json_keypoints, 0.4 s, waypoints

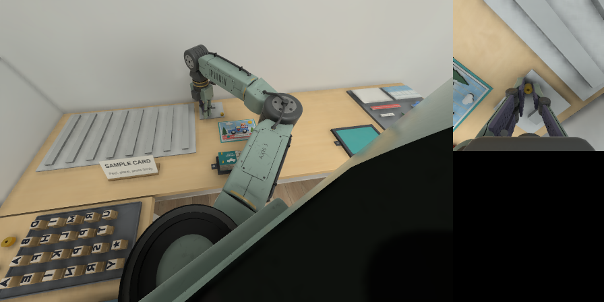R 748 -267 826, -1 0 -100, 95 31 0, 14. Base. Head -33 55. Camera 216 -39 1324, 47 -31 -82, -55 -83 0
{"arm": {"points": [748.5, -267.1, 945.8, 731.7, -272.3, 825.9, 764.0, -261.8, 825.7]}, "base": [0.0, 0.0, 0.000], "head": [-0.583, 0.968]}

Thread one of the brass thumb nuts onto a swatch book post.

{"arm": {"points": [748.4, -267.0, 951.7, 734.6, -271.3, 831.8, 761.2, -262.7, 831.7]}, "base": [0.2, -0.1, 0.000]}
